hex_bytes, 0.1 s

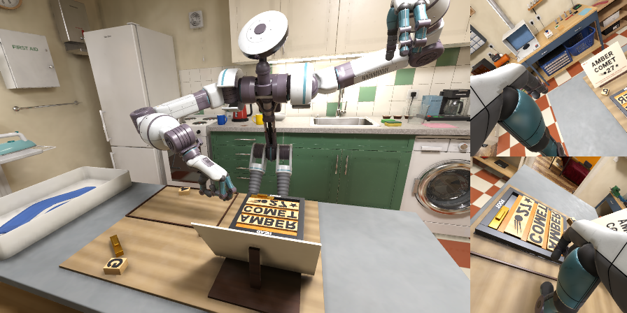R -86 390 692, 1 100 1, 87 0 -50, 28, tips 24 24 133, 24 92 135, 8 54 93. L 444 -58 646, 0 100 0, 31 0 95, 119, tips 21 14 152, 30 -130 154, 6 -130 154. Base. Camera 1288, -2 32 95, 100 5 0

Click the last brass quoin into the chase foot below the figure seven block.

70A7638067FA804852C2C800800800800800800800800800800800800800800800000800800800800800800800800800800800800
